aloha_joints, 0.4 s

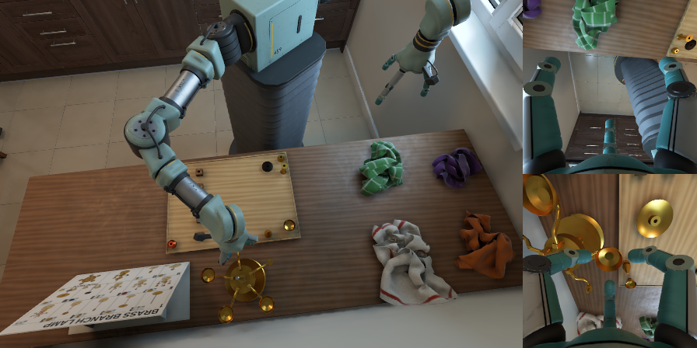R joints 103 70 -116 81 -114 90 51, 471 -555 191, 3 -6 -100, -38 92 -7, 58, tips 0 -37 139, 32 18 138, -32 18 139. L joints 110 29 -89 99 -112 121 -60, 471 113 397, 0 0 -100, 0 -100 0, 142, tips 0 82 147, 71 -41 147, -71 -41 147. Torso joints 466. Base. Camera 623 -553 1010, -31 25 -92, 66 75 -2
[1.921, 0.503, -1.545, 1.732, -1.962, 2.115, -1.039, 1.00, 0.000, 0.082, 0.147, 0.071, -0.041, 0.147, -0.071, -0.041, 0.147, 1.794, 1.230, -2.032, 1.418, -1.984, 1.563, 0.892, 0.41, 0.000, -0.037, 0.139, 0.032, 0.018, 0.138, -0.032, 0.018, 0.139, 0.466, 0.000, 0.000, 0.000]

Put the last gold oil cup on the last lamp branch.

[1.920, 0.503, -1.546, 1.732, -1.963, 2.114, -1.039, 1.00, 0.000, 0.082, 0.147, 0.071, -0.041, 0.147, -0.071, -0.041, 0.147, 1.806, 1.110, -1.981, 1.532, -1.994, 1.646, 1.083, 0.41, 0.000, -0.037, 0.139, 0.032, 0.018, 0.138, -0.032, 0.018, 0.138, 0.466, 0.000, 0.000, 0.000]
